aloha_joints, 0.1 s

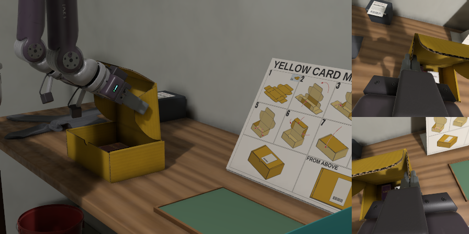R joints -28 28 49 104 29 -54 0, 481 -70 167, 81 -3 -59, -3 -100 0, 6. L joints -12 30 46 111 12 -61 3, 482 137 168, 82 0 -58, 1 -100 2, 7. Torso joints 804. Base. Camera -161 -1139 475, 55 79 -26, 82 -57 -1
[-0.217, 0.516, 0.808, 1.934, 0.201, -1.071, 0.053, 0.07, -0.481, 0.489, 0.847, 1.812, 0.513, -0.946, 0.003, 0.07, 0.804, 0.000, 0.000, 0.000]

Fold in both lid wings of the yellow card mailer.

[-0.272, 0.601, 0.924, 1.874, 0.262, -1.341, 0.101, 0.06, -0.562, 0.579, 0.951, 1.750, 0.574, -1.204, 0.093, 0.05, 0.804, 0.000, 0.000, 0.000]
